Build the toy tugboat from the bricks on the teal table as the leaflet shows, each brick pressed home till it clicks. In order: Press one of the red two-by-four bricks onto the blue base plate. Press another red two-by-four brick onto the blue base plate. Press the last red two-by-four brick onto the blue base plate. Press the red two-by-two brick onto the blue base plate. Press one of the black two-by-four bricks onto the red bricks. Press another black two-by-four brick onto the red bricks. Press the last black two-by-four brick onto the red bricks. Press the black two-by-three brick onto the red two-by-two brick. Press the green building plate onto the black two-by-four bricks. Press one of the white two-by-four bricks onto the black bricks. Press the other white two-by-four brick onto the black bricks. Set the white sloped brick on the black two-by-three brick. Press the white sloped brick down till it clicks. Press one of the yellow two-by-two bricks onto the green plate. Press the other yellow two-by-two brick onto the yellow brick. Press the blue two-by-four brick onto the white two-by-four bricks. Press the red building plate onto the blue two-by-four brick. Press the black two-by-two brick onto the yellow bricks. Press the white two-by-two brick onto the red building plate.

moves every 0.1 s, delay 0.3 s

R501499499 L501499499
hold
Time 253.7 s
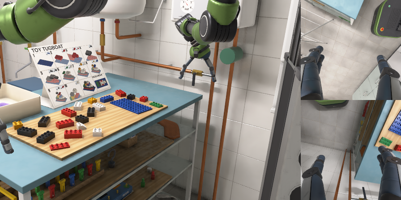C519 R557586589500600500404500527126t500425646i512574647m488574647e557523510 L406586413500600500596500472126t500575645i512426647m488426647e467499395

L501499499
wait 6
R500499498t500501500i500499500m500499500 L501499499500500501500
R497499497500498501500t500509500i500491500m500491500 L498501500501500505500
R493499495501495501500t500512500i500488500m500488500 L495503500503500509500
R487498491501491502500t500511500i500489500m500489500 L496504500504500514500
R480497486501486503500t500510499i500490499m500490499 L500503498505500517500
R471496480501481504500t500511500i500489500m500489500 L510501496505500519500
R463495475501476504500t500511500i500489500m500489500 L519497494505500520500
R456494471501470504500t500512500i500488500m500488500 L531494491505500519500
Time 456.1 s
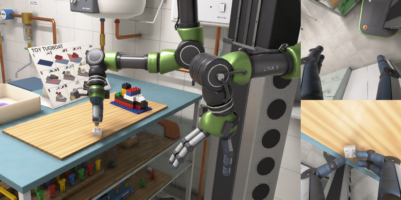C519 R456619520500600500490500600021t500480629i512518631m488519630e538548525 L536597416473596492592528526126t500575645i512426647m488426647e615523440

R500507500i500495500m500495500
Rt500504500i500495500m500495500
Rt500504500i500495500m500495500
Rt500502499i500498499m500499499
Rt500505497i500496498m500496498
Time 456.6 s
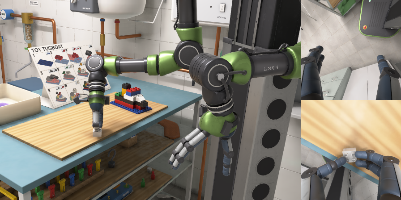C519 R456624520501600500490500599015t500483629i512515631m488515631e537549525 L536597416473596492592528526126t500575645i512426647m488426647e615523440

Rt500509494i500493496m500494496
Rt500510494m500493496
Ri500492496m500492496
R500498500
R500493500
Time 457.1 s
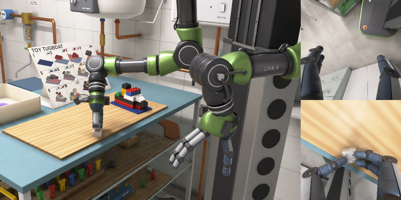C519 R456624520500600500490500599015t500483629i512515631m488515631e537549525 L536597416473596492592528526126t500575645i512426647m488426647e615523440

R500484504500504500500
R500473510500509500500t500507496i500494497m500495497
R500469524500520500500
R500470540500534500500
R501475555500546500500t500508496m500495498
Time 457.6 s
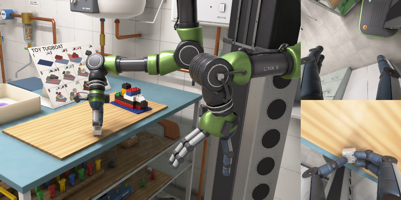C519 R456620521500600500494500600014t500483629i512515631m488515631e538548524 L536597416473596492592528526126t500575645i512426647m488426647e615523440

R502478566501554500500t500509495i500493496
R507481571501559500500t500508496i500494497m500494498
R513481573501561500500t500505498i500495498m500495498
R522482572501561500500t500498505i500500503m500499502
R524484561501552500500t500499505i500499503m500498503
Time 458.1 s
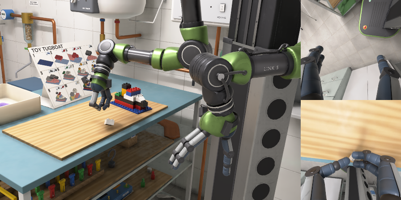C519 R457610542500600499552501586001t500492625i512509628m488510628e541547516 L536597416473596492592528526126t500575645i512426647m488426647e615523440

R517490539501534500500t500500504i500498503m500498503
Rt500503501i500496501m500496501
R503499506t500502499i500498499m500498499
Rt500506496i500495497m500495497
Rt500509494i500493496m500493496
